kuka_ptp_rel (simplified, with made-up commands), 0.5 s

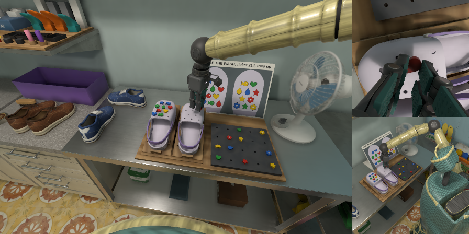R joints 126 7 60 96 -53 -66 -4, 670 160 192, 0 0 -100, -97 25 0, 16. Torso joints 659. Base. Camera 127 32 614, 68 29 -67, 39 -92 0

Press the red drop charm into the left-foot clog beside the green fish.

PTP_REL {A1 3.88, A2 -11.85, A3 -1.27, A4 -4.53, A5 8.37, A6 3.91, A7 32.14}
GRIP(10.9)
SET_torso({t1 -0.8})
